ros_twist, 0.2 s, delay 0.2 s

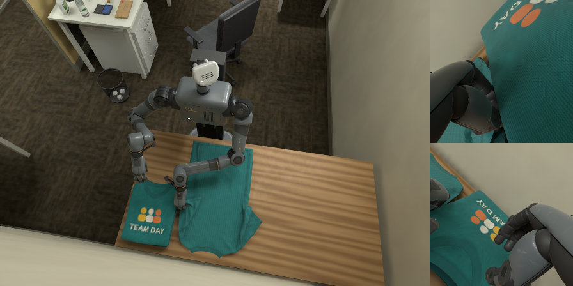R 486 -255 202, 13 3 -99, 97 20 13, 36, tips 17 20 123, 26 73 125, 6 73 125, -15 73 121. L 581 -49 18, 7 14 -99, -100 -5 -8, 0, tips 15 -38 124, 23 -43 122, 6 -51 126, -13 -48 121. Base. Camera 837 199 1557, -41 -7 -91, -17 99 0

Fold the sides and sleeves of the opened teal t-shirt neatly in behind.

right_twist: {linear: {x: 0.000, y: 0.000, z: 0.000}, angular: {x: 0.00, y: 0.00, z: 0.00}}
right_gripper: {position: 0.036}
right_thumb: {thumb_x: 0.000, thumb_y: 0.000, thumb_z: 0.000}
right_index: {index_x: 0.000, index_y: 0.000, index_z: 0.000}
right_middle: {middle_x: 0.000, middle_y: 0.000, middle_z: 0.000}
right_ring: {ring_x: 0.000, ring_y: 0.000, ring_z: 0.000}
left_twist: {linear: {x: 0.002, y: 0.011, z: 0.060}, angular: {x: -0.15, y: -0.11, z: 0.04}}
left_gripper: {position: 0.000}
left_thumb: {thumb_x: -0.003, thumb_y: 0.016, thumb_z: 0.011}
left_index: {index_x: -0.001, index_y: -0.009, index_z: 0.004}
left_middle: {middle_x: 0.000, middle_y: -0.006, middle_z: 0.002}
left_ring: {ring_x: 0.000, ring_y: 0.000, ring_z: 0.000}
cmd_vel: {linear: {x: 0.000, y: 0.000}, angular: {z: 0.00}}
